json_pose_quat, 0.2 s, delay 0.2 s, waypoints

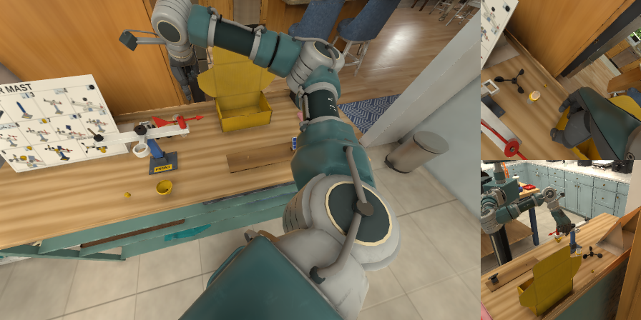R 579 -256 242, -15 5 -99, 93 -32 -16, 22, tips 14 21 124, 15 72 126, 6 43 74, -10 40 66, -22 39 60. Base. Head -44 56. Camera 105 -54 561, 41 -38 -83, -69 -73 0
{"arm": {"position": [0.579, -0.256, 0.242], "rotation": [0.063, -0.812, -0.578, 0.047], "gripper": 0.022, "thumb": [0.014, 0.021, 0.124], "index": [0.015, 0.072, 0.126], "middle": [0.006, 0.043, 0.074], "ring": [-0.010, 0.040, 0.066], "little": [-0.022, 0.039, 0.060]}, "base": [0.000, 0.000, 0.000], "head": [-0.759, 0.975]}

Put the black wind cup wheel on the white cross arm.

{"arm": {"position": [0.627, -0.187, 0.173], "rotation": [0.172, -0.664, -0.726, 0.050], "gripper": 0.020, "thumb": [0.015, 0.021, 0.124], "little": [-0.021, 0.039, 0.060]}, "base": [0.000, 0.001, 0.000], "head": [-0.757, 0.975]}
